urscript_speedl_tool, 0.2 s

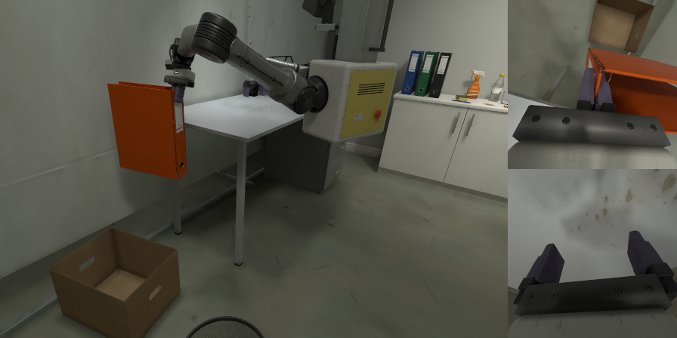R 14 280 1637, 0 100 0, 81 0 58, 94. L -269 217 1090, -12 94 -33, -94 0 33, 2. Camera 1120, 2 40 91, 100 -5 0

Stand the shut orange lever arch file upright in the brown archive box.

speedl(in_tool([0.000, 0.000, 0.000, 0.00, 0.00, 0.00]), a=5) # right
rq_move(0) # right
speedl(in_tool([0.082, 0.074, 0.212, -0.01, 0.01, 0.04]), a=5) # left
rq_move(255) # left
